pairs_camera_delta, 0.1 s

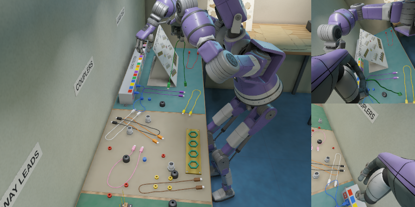R -55 -280 1416, 0 80 60, -83 34 -45, 22, tips 15 28 124, 24 65 126, 6 66 125, -10 40 66. L 114 -292 1247, 1 80 60, 24 58 -77, 0, tips 18 -39 107, 19 -51 108, 6 -45 64, -10 -42 57. Base. Camera 966, -1 -80 -60

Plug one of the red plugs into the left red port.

R: position x=+0 y=+0 z=+0 grip=-1 thumb thumb_x=+0 thumb_y=+0 thumb_z=+0 index index_x=+0 index_y=+0 index_z=+0 middle middle_x=+1 middle_y=+0 middle_z=+0 ring ring_x=+0 ring_y=+0 ring_z=+0 | L: position x=+0 y=+0 z=+0 grip=+1 thumb thumb_x=+1 thumb_y=-6 thumb_z=-3 index index_x=+1 index_y=+5 index_z=-3 middle middle_x=+0 middle_y=+0 middle_z=+0 ring ring_x=+0 ring_y=+0 ring_z=+0
